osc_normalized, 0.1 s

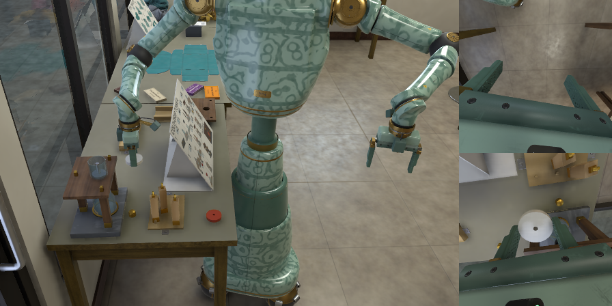R 349 -399 192, 1 0 -100, 94 35 0, 57. L 331 420 292, 0 0 -100, 0 100 0, 110. Base. Camera 1439 136 1051, -80 -15 -58, -20 98 3

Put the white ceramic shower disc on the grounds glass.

[0.022, -0.021, 0.136, -0.002, -0.005, 0.071, 0.15, 0.000, 0.000, 0.000, 0.000, 0.000, 0.000, -1.00, 0.000, 0.000, 0.000]
